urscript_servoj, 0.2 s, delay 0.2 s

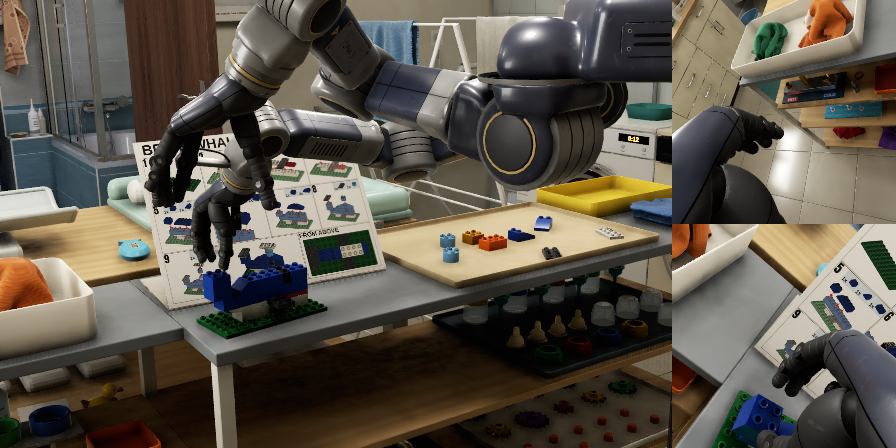R joints -6 73 -66 62 26 -98 86, 602 33 117, 2 4 -100, 86 -51 0, 38, tips 15 21 124, 23 73 125, 7 74 126, -10 40 66, -21 39 59. L joints -24 101 60 115 -74 -112 -83, 400 334 291, 0 0 -100, -100 0 0, 96, tips 15 12 123, 21 -106 124, 4 -106 125, -13 -107 122, -28 -104 102. Torso joints 579. Base. Camera -71 1100 487, 39 -89 -25, -92 -39 -3
servoj([-0.1106, 1.2797, -1.1566, 1.0740, 0.4537, -1.7162, 1.5048]) # right
rq_move(154) # right
set_thumb([0.015, 0.021, 0.124]) # right
set_index([0.023, 0.073, 0.125]) # right
set_middle([0.007, 0.074, 0.126]) # right
set_ring([-0.010, 0.040, 0.066]) # right
set_little([-0.021, 0.039, 0.059]) # right
servoj([-0.4258, 1.7628, 1.0391, 2.0090, -1.2983, -1.9562, -1.4487]) # left
rq_move(0) # left
set_thumb([0.015, 0.012, 0.123]) # left
set_index([0.021, -0.106, 0.124]) # left
set_middle([0.004, -0.106, 0.125]) # left
set_ring([-0.013, -0.107, 0.122]) # left
set_little([-0.028, -0.104, 0.102]) # left
set_torso([0.579])
set_base([0.000, 0.000, 0.0000])

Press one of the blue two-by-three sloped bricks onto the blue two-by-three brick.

servoj([0.0156, 1.2563, -1.1503, 1.2649, 0.4609, -1.7893, 1.4699]) # right
rq_move(155) # right
set_little([-0.021, 0.040, 0.059]) # right
servoj([-0.4269, 1.7630, 1.0379, 2.0099, -1.2991, -1.9566, -1.4487]) # left
set_base([0.000, 0.000, 0.0002])
